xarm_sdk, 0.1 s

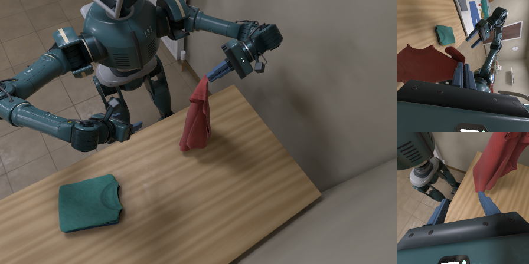R 413 -164 1228, -34 60 -72, 81 58 10, 70. L 454 115 1331, -10 -87 -48, -56 -35 75, 4. Base. Camera 846 -243 2010, -33 29 -90, 53 85 8
right.set_servo_cartesian([412.7, -164.0, 1227.6, 172.4, -43.6, 130.7])
right.set_gripper_position(543)
left.set_servo_cartesian([453.8, 115.5, 1331.1, 122.9, -27.2, -22.8])
left.set_gripper_position(27)
base.move(0.0, 0.0, 0.0)

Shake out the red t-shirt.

right.set_servo_cartesian([413.4, -166.7, 1215.9, 171.5, -48.5, 126.3])
left.set_servo_cartesian([452.5, 113.4, 1337.4, 127.8, -33.5, -29.3])
left.set_gripper_position(10)
base.move(-0.2, -0.1, 0.0)
